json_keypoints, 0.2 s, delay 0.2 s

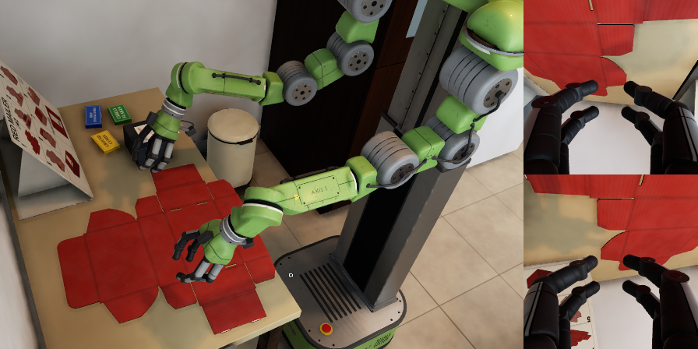R 666 -218 137, 56 16 -81, -4 98 17, 29, tips 18 -23 147, 18 23 147, -18 23 147, -18 -23 147. L 693 128 138, 53 -25 -81, 19 97 -17, 29, tips 18 23 147, 18 -23 146, -18 -23 146, -18 22 147. Base. Camera 937 717 1062, -40 -59 -70, -87 47 11
{"right": {"points": [599.0, -237.5, 234.1, 667.1, -242.0, 132.4, 665.2, -193.5, 140.9], "thumb": [18.4, -22.6, 146.5], "index": [18.4, 22.7, 146.7], "middle": [-18.4, 22.7, 146.7], "ring": [-18.4, -22.6, 146.7]}, "left": {"points": [629.4, 158.1, 235.6, 697.7, 151.8, 134.1, 688.1, 104.1, 142.7], "thumb": [18.4, 22.7, 146.5], "index": [18.4, -22.8, 146.4], "middle": [-18.4, -22.8, 146.5], "ring": [-18.4, 22.3, 147.0]}, "base": [0.0, 0.0, 0.000]}

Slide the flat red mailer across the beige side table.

{"right": {"points": [595.9, -230.9, 175.5, 664.1, -235.5, 73.9, 662.2, -187.2, 82.3], "thumb": [18.4, -22.6, 147.2], "index": [18.4, 22.6, 146.8], "middle": [-18.4, 22.6, 146.8], "ring": [-18.4, -22.8, 146.8]}, "left": {"points": [627.9, 164.4, 176.4, 696.3, 158.3, 75.0, 686.7, 110.3, 83.5], "thumb": [18.4, 22.9, 146.6], "index": [18.4, -22.5, 147.1], "middle": [-18.4, -22.5, 147.1], "ring": [-18.4, 22.6, 147.0]}, "base": [0.1, 0.4, 0.000]}
